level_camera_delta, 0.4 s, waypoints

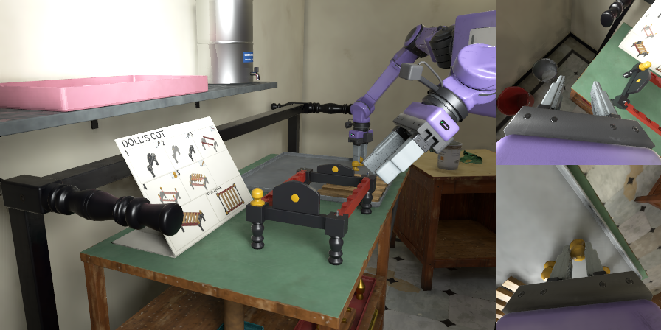R 456 413 1710, 0 100 0, 83 0 56, 27. L 211 177 669, -70 71 -4, -5 0 100, 50. Base. Camera 1204, 0 25 97, 100 1 0

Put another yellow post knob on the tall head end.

R490449482500489500473 L500500500500500500500 B500500500
